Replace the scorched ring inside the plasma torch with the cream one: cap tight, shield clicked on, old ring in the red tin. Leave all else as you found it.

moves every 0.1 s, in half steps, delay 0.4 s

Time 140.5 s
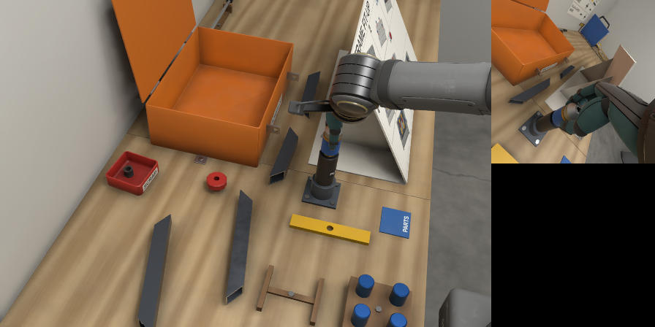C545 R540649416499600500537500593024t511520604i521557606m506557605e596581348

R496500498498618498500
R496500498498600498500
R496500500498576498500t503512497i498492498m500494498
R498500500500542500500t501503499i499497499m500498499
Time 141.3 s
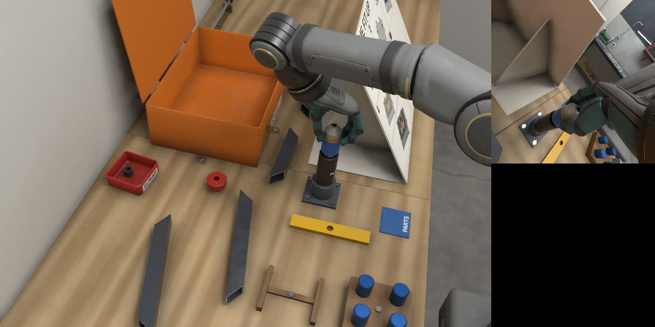C545 R540649416500600501600500491025t512520604i521557606m506557606e576598368

Rt500494500i500507499m500506499
Rt501496500i499508499m500507499
Ri499504499m500504500
R500500500500496500500t501500500
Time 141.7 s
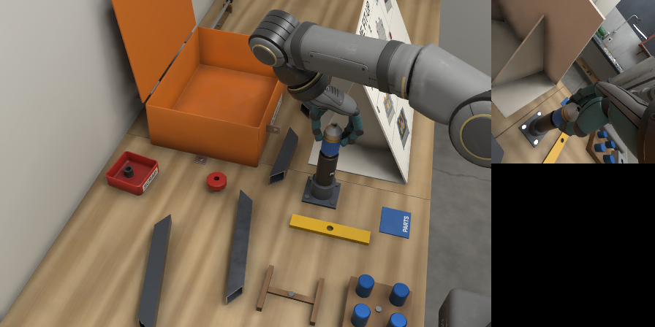C545 R540649416500600501600500490029t511518604i521560606m506560606e575598368

R500500500500476500500
R500500500500452500500i500499500
R502498500500420500500e541454465
R502498500500396500500
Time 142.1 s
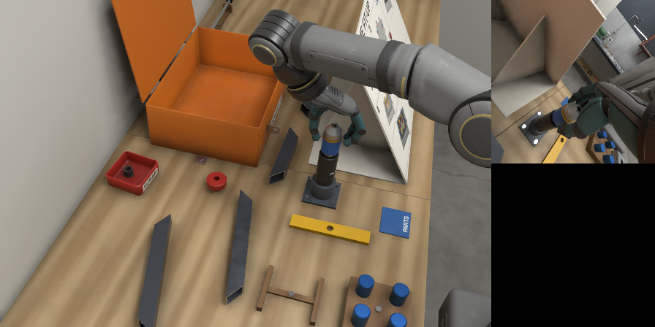C545 R540649416500600500600500491039t512514604i520566605m506565605e575598368

R502498500500382500500
R500498500500378500500
R500498500500378500500
R500500500500380500500
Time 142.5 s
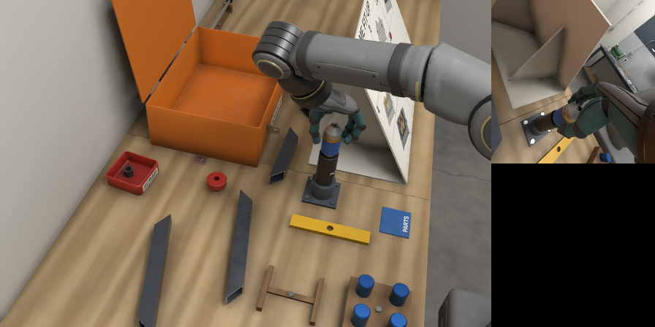C545 R540649416500600500594500534038t512514604i520565605m506565605e582591362

R500500500500380500500
R500500500500380502500
R500500502500388502500
R500498502500396502500
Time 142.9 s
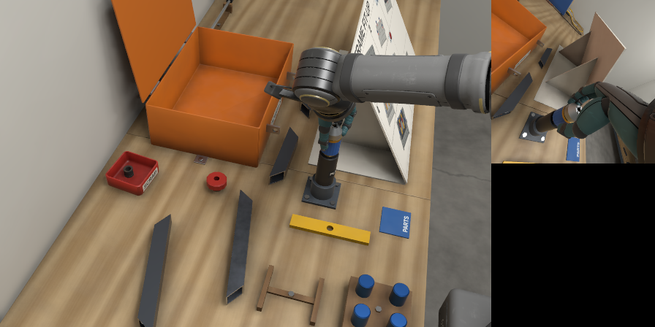C545 R540649416500600500543500590038t512514604i520565605m506565605e595581350

R498498504500404500500
R498498504500408500500
R498498504502410500500
R498500504500408502500
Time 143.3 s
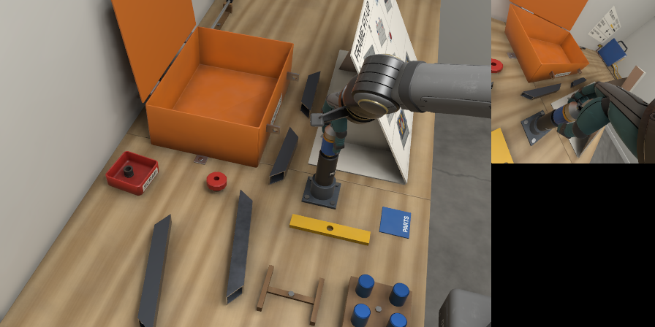C545 R540649415500600499472501596038t512514604i520565605m506565605e604578340

R496498502500402502500
R496498502500404502500t500505500i500496500m500495500
R496498502502414502500
R496500502500436502500i500496500m500494500
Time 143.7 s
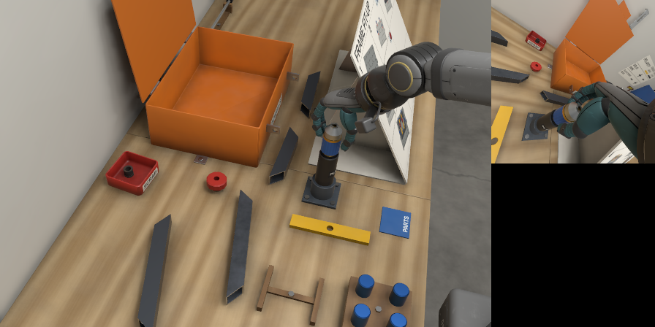C545 R540649416501600499424501566038t512514604i520565605m506565605e605578341

R498500500500468502500t500504500i500496500m500494500
R498500500500492500500t500504500i500496500m500494500
R500500500500506500500t500499500i500496500m500494500
R500500500500516500500i500498500m500500499
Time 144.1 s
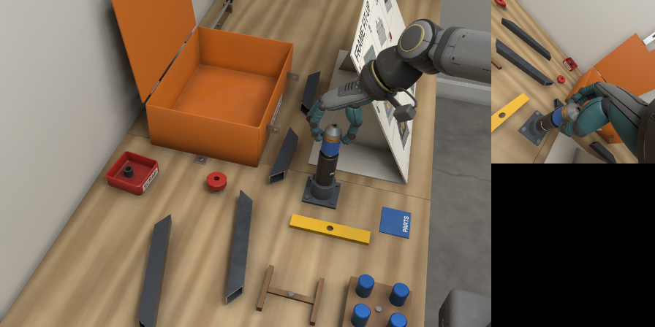C545 R540649416500600500402500517030t512518604i520561605m506560605e602580349

R500500500500534500500t501507499m500496498
R500500500500556500500t501515497i499496499m499493497
R500500500500576500500t502517496i499494498m499491497
R502500500500588498500t501512497m499492497
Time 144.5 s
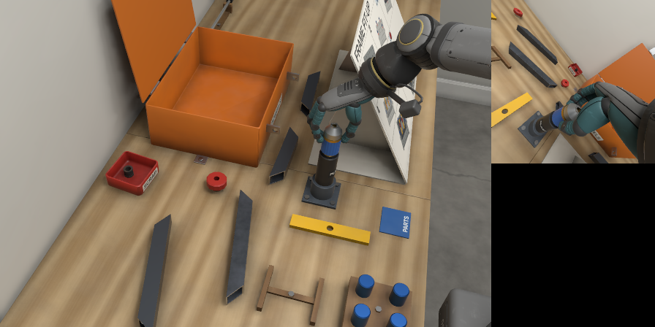C545 R540649416500600499401500517027t512517605i520558605m506557606e602580349

R500500500500592498500t501512497
R500500498500590500500t501513497i499492499m500491497
R500500498500588502500t501515496i499492498m500490496
R500500498500592500500t501517495i499491498m500489496
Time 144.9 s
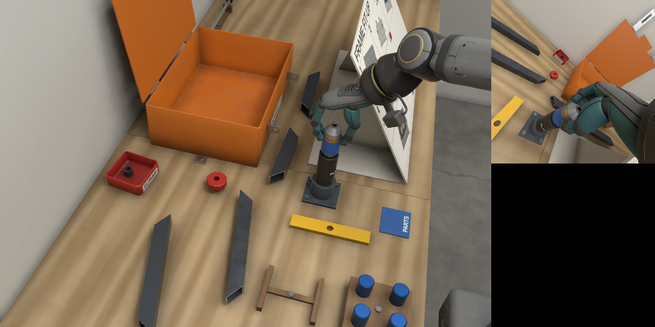C545 R540649416500600499418501557024t513521604i520558605m505557605e605579342

R500500500502598498500
R498500500502606498500t502516496
R498500500502614498500i498491498
R498500500502620500500e444520566
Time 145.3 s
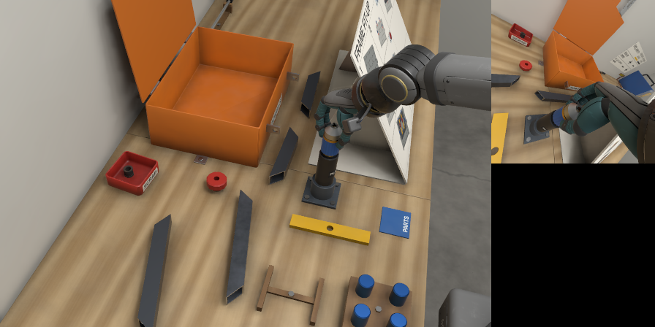C545 R540649416499600498461501592024t512521604i521558605m505557605e605578339

R500500500502622498500
R500500500500624498500
R498500498500622498500
R498500498498622498500t504518495
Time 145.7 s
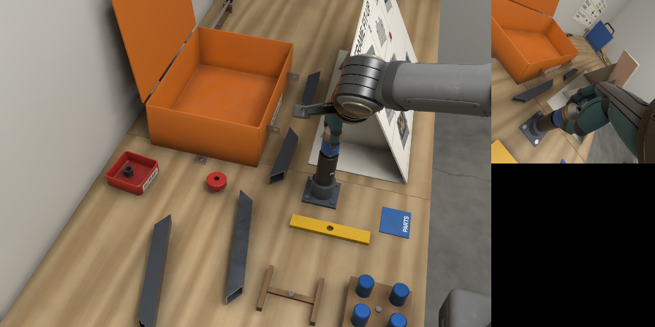C545 R540649416499600500529501596024t511521604i520557605m505557605e597580347

R498500498498622500500
R498500498498608500500
R498500498498588498500t503516496i499493498m500491497
R498500498498556498500t501507499i499497499m500496499
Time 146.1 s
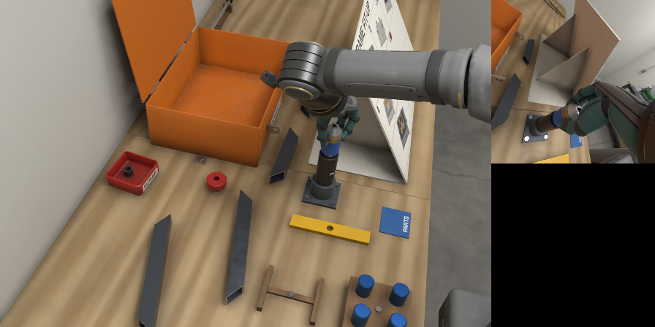C545 R540649416499600501588500548024t511520604i520557605m505557605e584588360

R498500500498524498500t499500500i499500500m500501500
R500498500498490500500t499499500i500501500
R500500498498462500500t500498500i500501500m500501500e518478487
R500500498500430500500t500498500i500502500m500502500
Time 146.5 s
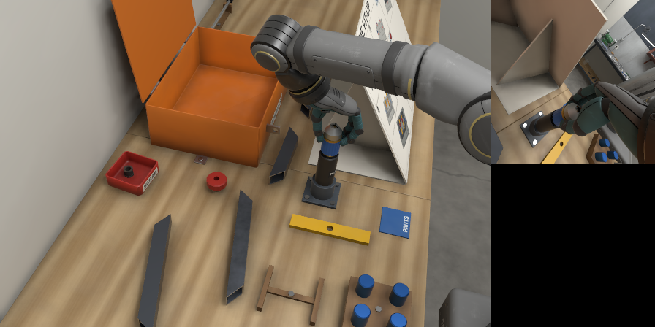C545 R540649416500600501600500492024t512520604i520558605m506557606e576597368

R500500500500404500500t500496500i500503500m500504500
R500498500500386500500t501495500i500506500m500506500
R502498500500380500500t501496500i500504500
R502498500500378500500t501498500i500502500
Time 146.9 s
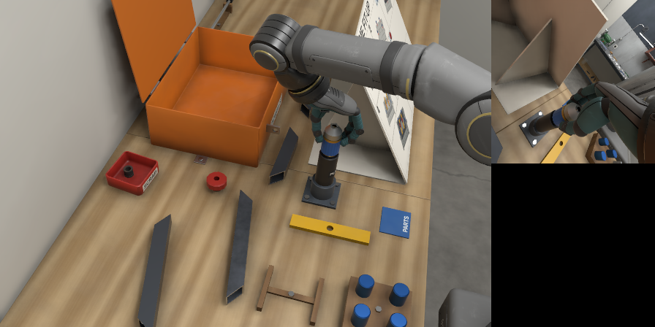C545 R540649416500600500599500511029t511518605i520560605m505559606e578594366

R500498502500378500500
R500500500500378500500
R500500500500380500500m500499500
R500500500500386500500
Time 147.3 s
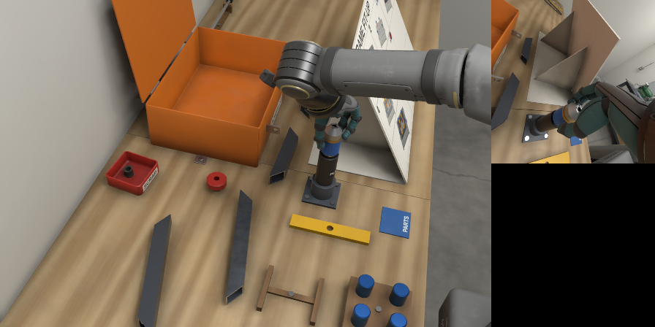C545 R540649416499600500566500575038t512514605i520565605m505565606e590584354

R498500502500392502500
R498500502500400502500
R498498504500406502500
R498498506502410500500
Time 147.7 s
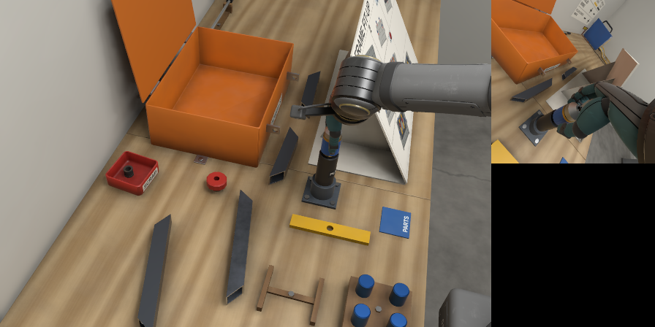C545 R540649415500600499495501600038t512514605i520565605m505565606e602579342

R498498506502410500500
R498498504500404500500
R496498502500402502500t500503500i500497500m500496500
R496498502500410502500t500505500i500495500m500494500
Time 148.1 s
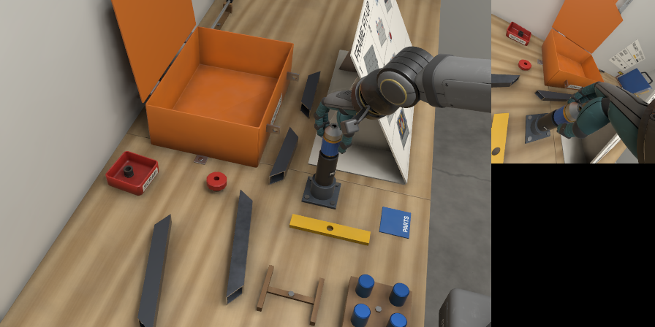C545 R540649416500600499439501579038t512514605i520565605m505564606e605578339

R496498500500426502500t500505500i500495500m500494500
R498500500500454502500t500505500i500495500m500494500
R498500500500482502500t500505500i500495500m500494500
R498500500500502500500t500499500i500494500m500499499
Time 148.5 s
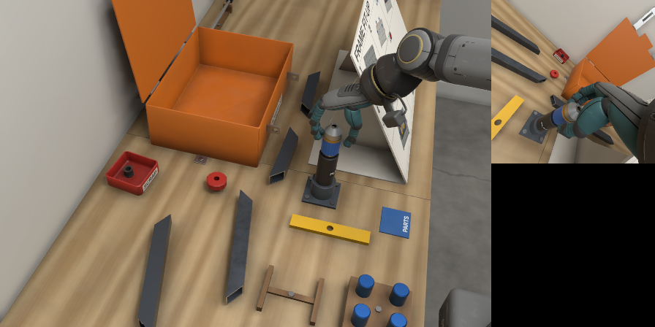C545 R540649416501600499405501532033t512516605i520562605m505561606e603579346

R500500500500508500500t500504499i500498499m500497498
Rt501512497i499495498m500494497
Rt502517496i499494498m500492497
Rt501513497i499494499m500493498
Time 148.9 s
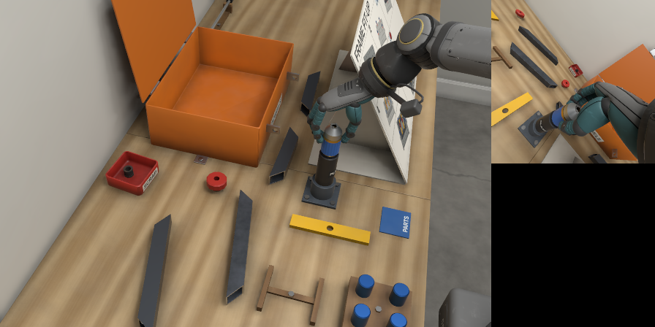C545 R540649416500600499401500514027t512518605i520558606m505557606e602580350

hold
Ri499493498
Rt502513497
Rm499492497
R500500498
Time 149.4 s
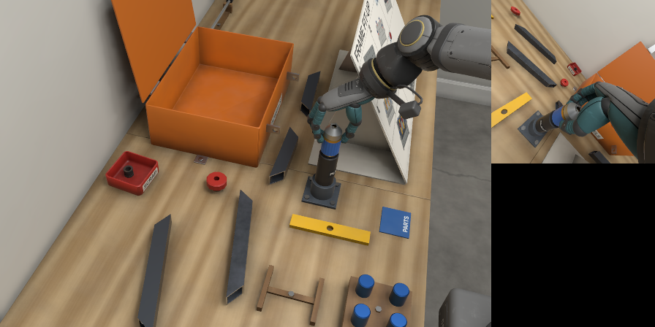C545 R540649416500600499401500516024t512520604i520558605m505556605e602580349

Rt502514496
Rt502515496i499493498
Rt502516496i499492498m500491497
Rt502517496i499491498
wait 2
R500500498500522500500t502517495
R500500498500546498500
R500500498500570498500t502515496i498492498
R500500498500584498500t503516496i498491498
R500500498500592500500
R500500498500592500500
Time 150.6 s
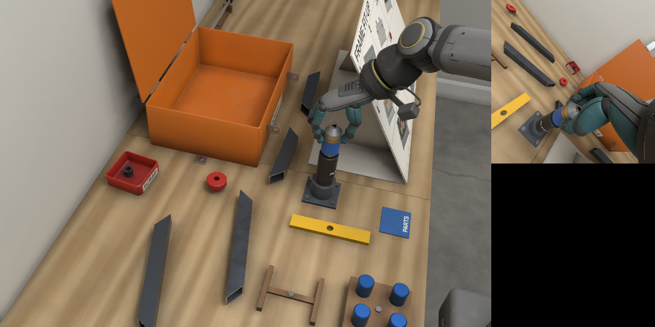C545 R540649416500600499404500528024t512521604i520558605m505557605e603579347

R500500498500590500500
R500500498500590500500
R500500498502596500500
R500500498502602500500
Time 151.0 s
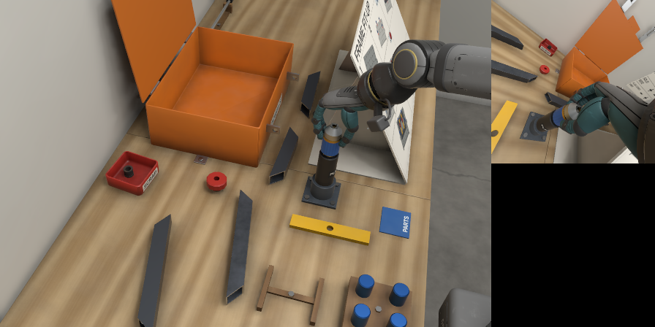C545 R540649416500600499433501574024t512521604i520558605m505557606e605578340

R498500500502612500500
R498500500502618500500e448518562
R498500500502622498500
R500500500502622498500
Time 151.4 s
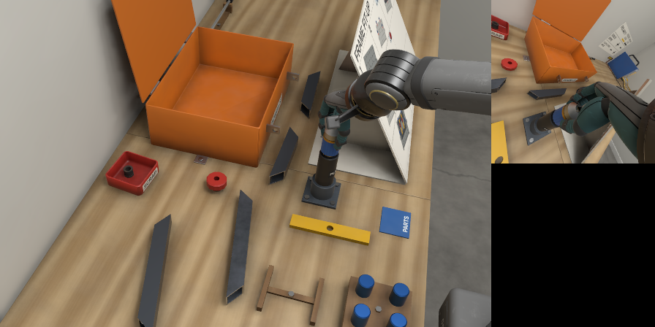C545 R540649416499600499486501599024t513521604i520559606m505557606e603578341

R498500498500622498500
R498500498500622500500
R498500498500622500500
R498500498500614498500
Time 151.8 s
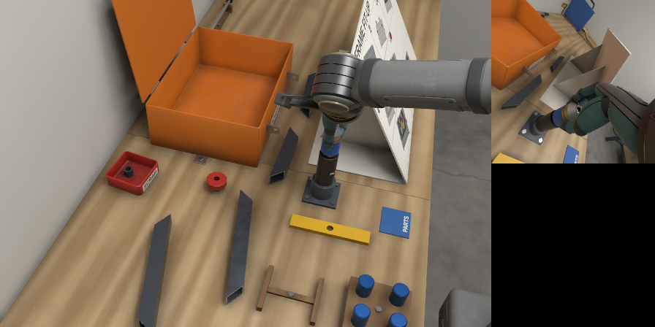C545 R540649416499600500557501582024t513521604i520558605m505557606e592583353

R498500500500596498500e456556552
R500500500500568498500t500510497i499494498m500494498
R500500500t500502500i500499500m500499500
R500500500500502500500t500499500i500501500m500501500
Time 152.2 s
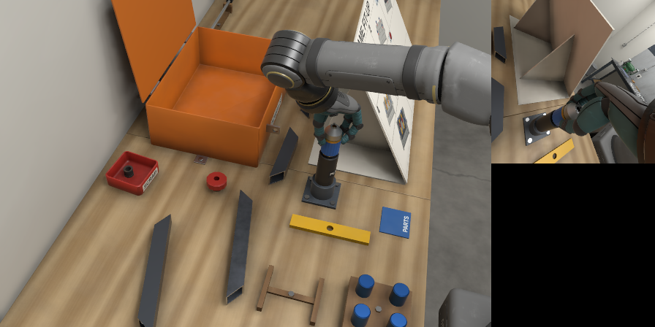C545 R540649415499600501598501519024t513521604i520558605m505557605e579593364

R500500498500472500500t500499500i500502500m500502500
R500500500500442500500t500498500i500502500m500502500
R500500500500412500500t500498500i500503500m500503500
R500498500500392502500t500495500i500505500m500506500
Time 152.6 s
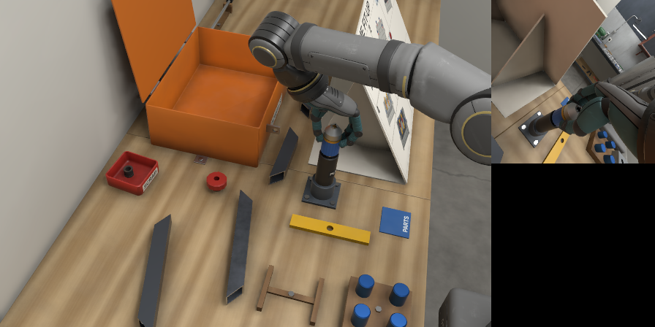C545 R540649415500600501600500490026t512519605i520559606m505558606e576598369

R502498500500382500500t500496500
R502498500500380500500i500502500
R502498502500378500500t500499500
R500498500500378500500m501500500
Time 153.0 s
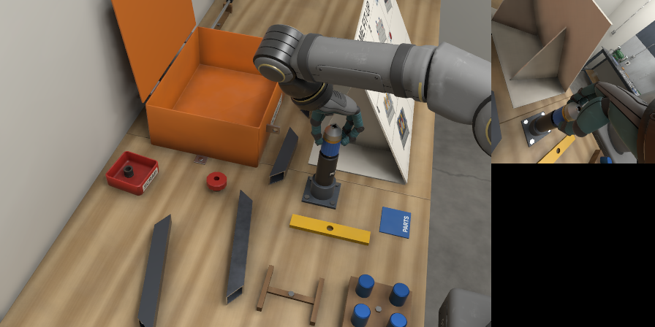C545 R540650415499600500592500538032t513517605i520562606m505561606e582590362

R500500500500378500500
R500500500500382500500
R500500502500390500500
R498498502500398502500
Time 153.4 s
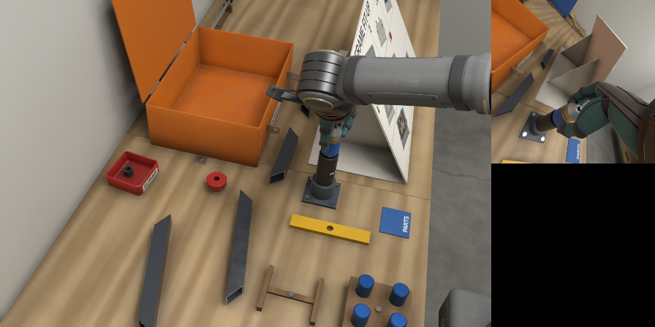C545 R540649416499600500539500592038t513514605i520564606m505565606e595581349

R498498504500404502500
R498498504500408500500
R500498506502410500500
R496500504500406500500
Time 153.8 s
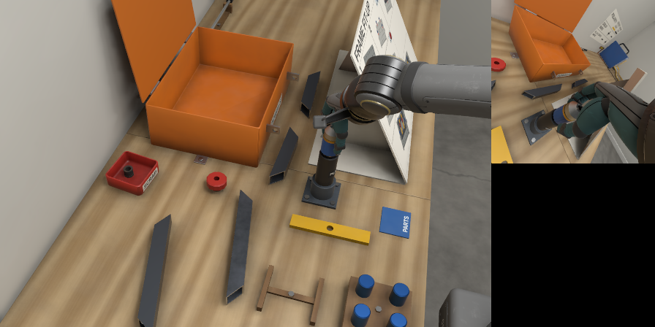C545 R540650415500600499469501595038t512514605i520564606m506564606e604578339

R496498502500402502500t500501500i500499500m500498500
R494498500500406502500t500505500i500495500m500494500
R496498500500416504500i500494500
R496500500500442502500t500505500i500494500m500494500
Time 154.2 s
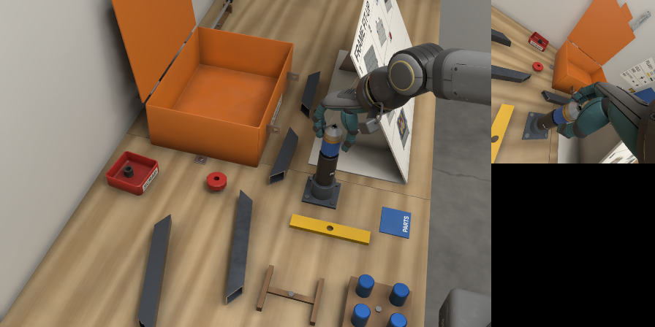C545 R541649416501600499422501563038t512514605i520564606m506564606e605578341

R498500502500474500500t500505500i500494500m500494500
R500500500500496500500t500505500i500494500m500499500
R500500500500506500500t500505499i500497499m500497498
R500500500500520500500t501511497i499495498m500494497
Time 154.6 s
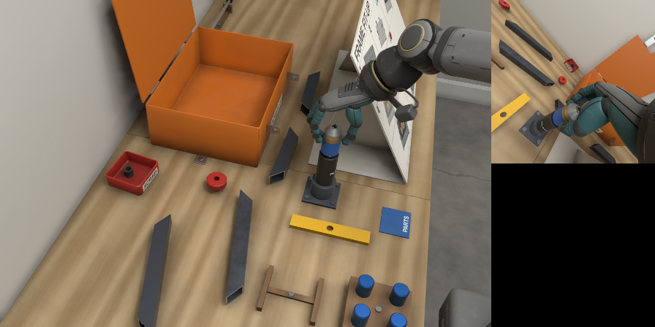C545 R540649416500600499401500516028t513518605i520559606m506559606e602580349

R500500500500538500500t501517495i498491497m499490496
R500500498500560500500t502517495
R502500498500580500500t502518495i499490498m499490497
R502500498500590498500
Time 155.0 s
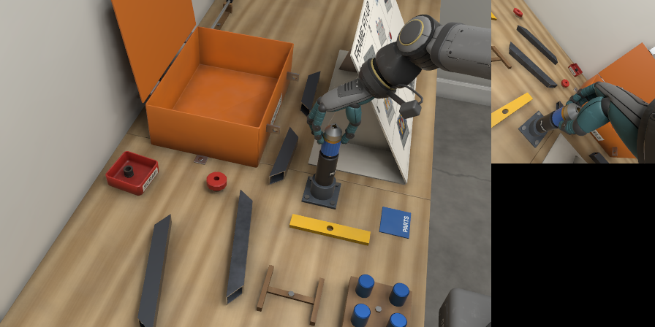C545 R540649416500600499402500518025t513519605i520558606m506558605e602580349

R500500500500592498500
R500500498500590500500
R500500498502590500500
R500500498502592500500
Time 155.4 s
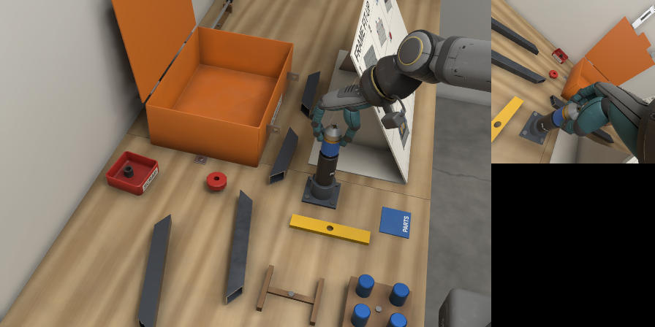C545 R540649416500600499419501559024t512521604i521558606m505558606e605578342

R500500500502598498500
R500500500502608498500t503516496i498489497m500489496
R500500500502616498500
R500500500502620500500e442524570
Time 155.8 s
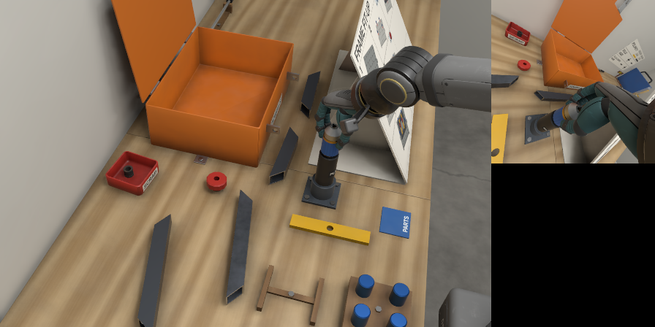C545 R540649416499600499464501593024t512522604i521558606m505558606e604578339

R500500498500622500500
R500500498500622500500
R498500498498622498500
R498500498498622498500
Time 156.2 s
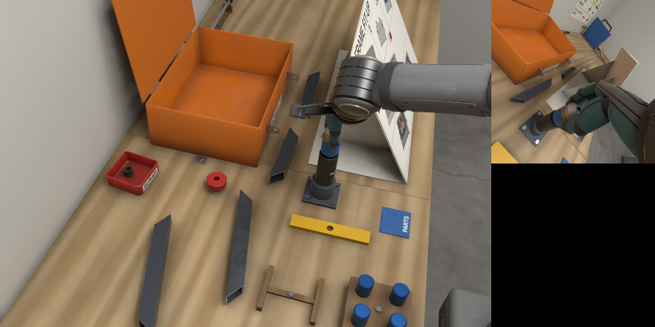C545 R540649416499600500533500594024t512521604i521557606m505557606e596580348

R498500498500620498500
R498500498500604498500
R498500498500582498500t502514497i498492498m500492498
R500500498500546500500t501505499i499497499m500497499
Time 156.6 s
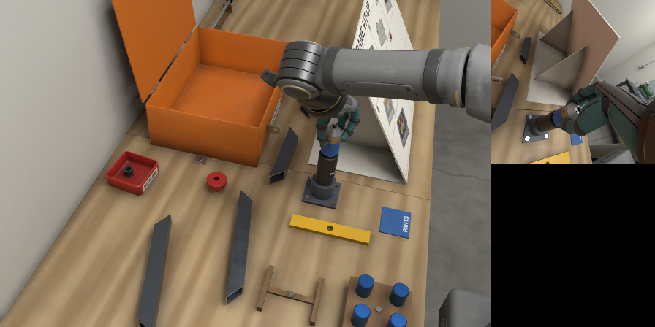C545 R540649416499600500590501544024t512521604i521557606m505557605e584589361

Rt500499500i500501500m500501500
R500500500500500500500
Rt499499500i500502500m500502500
Rt499498500i500502500m500502500
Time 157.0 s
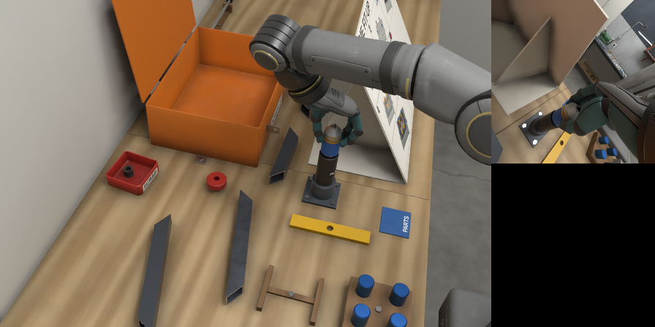C545 R540649416500600501600500490024t513520605i520558606m505557606e576598368

Rt500495500i500506500m500505500
Rt500495500m500506500
Rt500497500
Ri499501500
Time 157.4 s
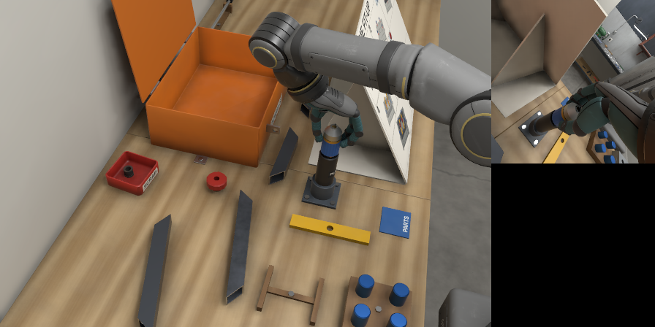C545 R540650415500600501600500490029t513518605i521560606m505559606e576598368

R500498500500498500500
R500500500500482500500
R500500500500458500500e522476485
R500498500500426500500
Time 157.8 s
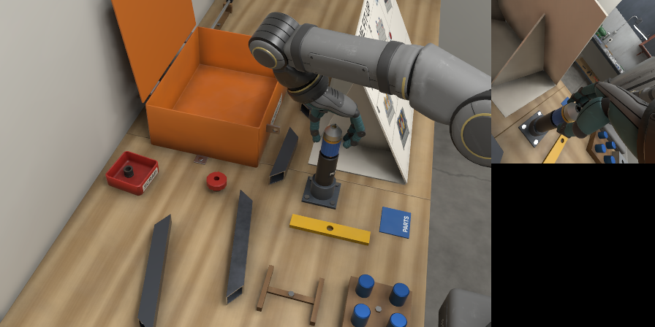C545 R540650415500600501600500490038t513514605i521565606m505565606e576598368

R502498500500400500500
R502498500500384500500
R502498500500380500500
R500498500500378500500
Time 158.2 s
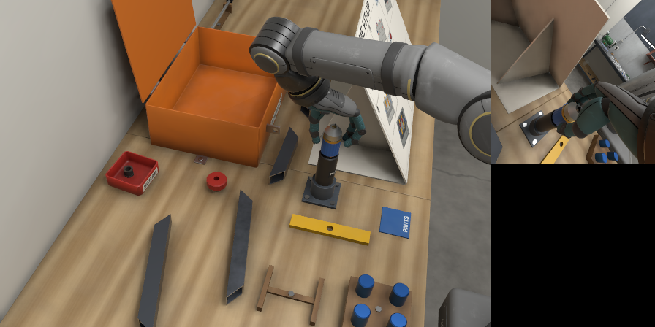C545 R540650416500600501599500514038t512514605i520565606m505565606e579594366

R500500500500378500500
R500500500500378500500
R500500502500380500500
R500500502500386500500
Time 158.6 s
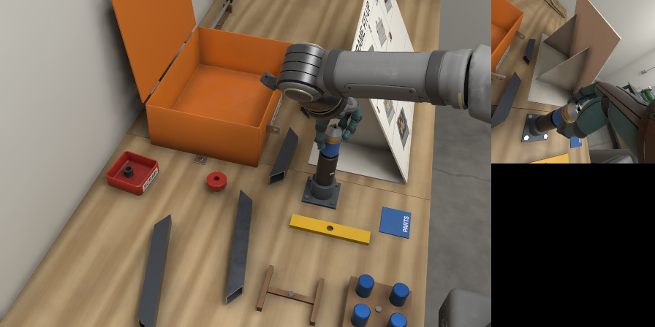C545 R540649416499600500563500578038t512514605i520565606m505565606e591583354

R498500502500394500500
R498498502500402502500
R498498504500408502500
R498496504500412502500
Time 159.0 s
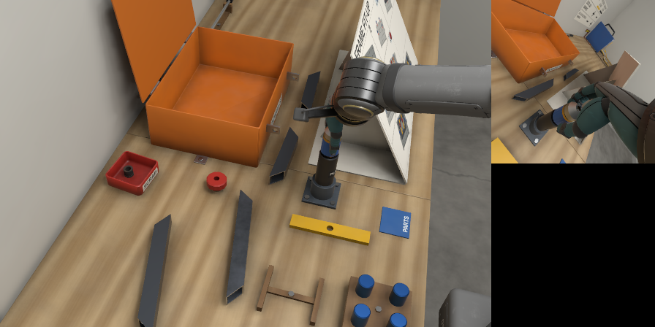C545 R540650415500600499491501600038t512514605i520565606m505565606e602579342

R498498504500408500500
R496498502500402500500
R496498502502402502500t500505500i500495500m500495500
R496498502502412502500t500506500i500494500m500494500
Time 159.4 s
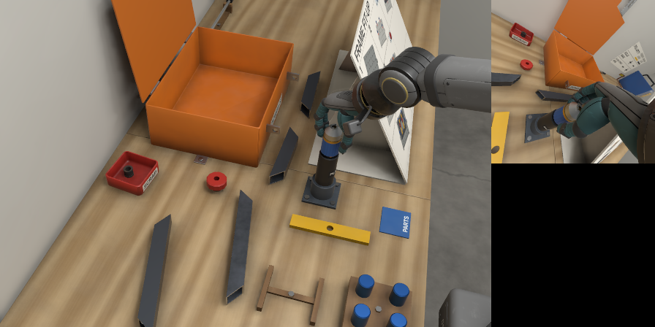C545 R540650416500600499437501578038t512514605i520565606m505565606e605578339

R496500502500432502500t500506500i500494500m500494500
R498500500500462502500t500505500i500493500m500494500
R498500500500488500500t500500499i500496500m500494500
R500500498500502500500i500499499m500496499
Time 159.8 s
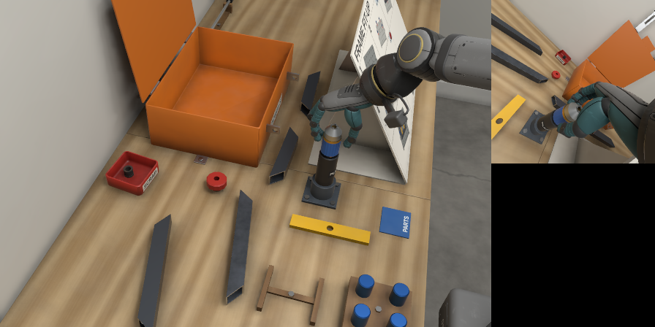C545 R540649416501600500404501529032t513517605i520561606m505562606e603579347

R500500500500512500500t500507498i500495498
R500500500500530500500t501515497i499493498m500495497
R500500500500552500500t502520495i499490497m500492496
R500500500500574500500
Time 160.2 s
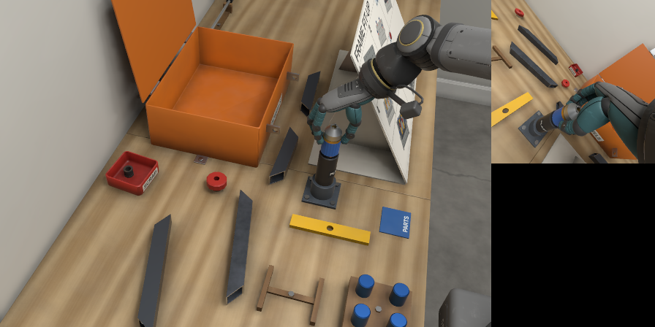C545 R540649416500600500401500514027t513518604i520558606m505557606e602580350

R502500498500588498500m500491497
R502500498500592498500i498490498
R500500498500590500500
R500500498500588500500
